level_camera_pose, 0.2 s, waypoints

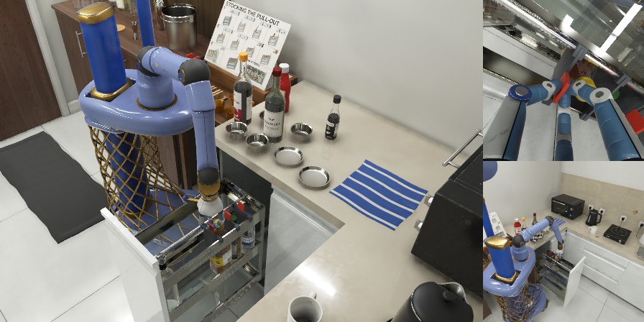R -105 1186 1038, 0 100 0, 70 0 71, 2, tips 0 -11 146, 5 5 146, -7 5 145. Base. Camera 1480, 0 65 76, 100 -1 0
R474797510500600500570500571002t500500500i500500500m500500500 B500500500

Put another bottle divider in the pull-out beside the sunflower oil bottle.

R474797510501600500571500571002t500499500i501500500m499500500
